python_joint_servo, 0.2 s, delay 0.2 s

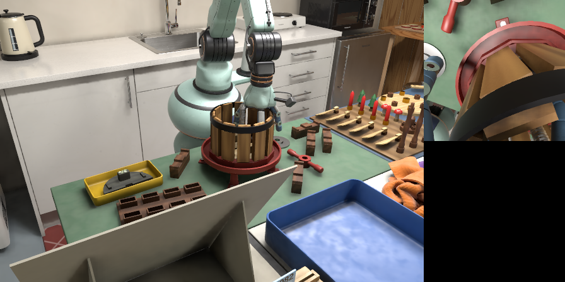R joints 19 17 109 2 45 72, 411 -153 99, 0 -3 -100, -5 -100 3, 129, tips 0 -82 146, 60 31 150, -60 33 151. Torso joints 243. Base. Camera 1138 -778 576, -74 48 -47, 54 84 -1
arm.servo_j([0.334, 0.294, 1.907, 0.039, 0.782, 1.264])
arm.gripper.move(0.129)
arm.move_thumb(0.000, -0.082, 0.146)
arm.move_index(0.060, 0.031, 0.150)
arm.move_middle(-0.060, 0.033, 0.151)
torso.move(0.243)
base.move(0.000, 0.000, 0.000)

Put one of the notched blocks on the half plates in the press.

arm.servo_j([0.333, 0.293, 1.907, 0.039, 0.782, 1.265])
arm.gripper.move(0.137)
arm.move_index(0.065, 0.035, 0.149)
arm.move_middle(-0.065, 0.036, 0.150)
